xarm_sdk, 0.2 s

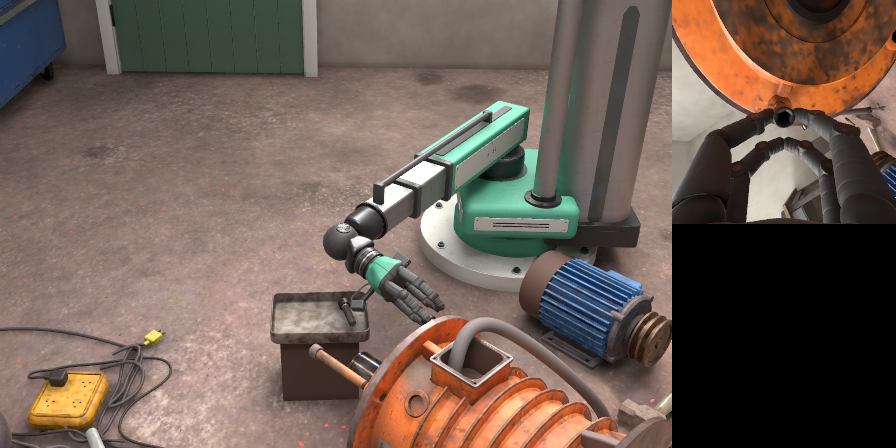R 251 733 302, -71 68 -16, -26 -47 -84, 16, tips 19 -16 146, 18 16 147, -18 5 143, -18 -5 143. Camera 349 1907 1184, 6 -86 -51, -100 -6 -1
arm.set_servo_cartesian([251.5, 732.9, 302.1, -100.9, 30.7, 40.8])
arm.set_gripper_position(108)
arm.move_thumb(19.0, -15.9, 145.7)
arm.move_index(18.4, 16.2, 146.9)
arm.move_middle(-18.4, 4.6, 142.9)
arm.move_ring(-18.4, -5.3, 142.9)

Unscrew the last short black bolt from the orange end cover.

arm.set_servo_cartesian([250.3, 729.9, 293.7, -101.4, 5.3, 45.7])
arm.set_gripper_position(10)
arm.move_thumb(18.4, 7.8, 134.2)
arm.move_index(18.4, -19.3, 126.6)
arm.move_middle(-18.4, -20.0, 127.5)
arm.move_ring(-18.4, 19.5, 127.5)
